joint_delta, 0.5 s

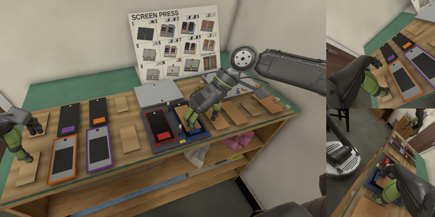R joints 92 73 -91 113 116 -71 -54, 373 -260 55, 0 -10 -99, -1 99 -10, 61, tips 15 9 125, 24 85 125, 7 85 125, -10 40 66, -21 39 59. L joints 104 66 -94 134 65 -79 71, 417 222 106, 0 0 -100, -100 0 0, 70, tips 15 -4 124, 24 -89 125, 7 -89 125, -10 -41 66, -22 -39 60. Torso joints 296. Base. Head -19 46. Camera 97 -27 466, 66 -22 -72, -32 -95 0

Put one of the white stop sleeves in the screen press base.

R501413499399505495486501t500500500m500500500r500500500l500500500 L500500501500501499499499t500500500i500500500m500500500l500500500 B500500500
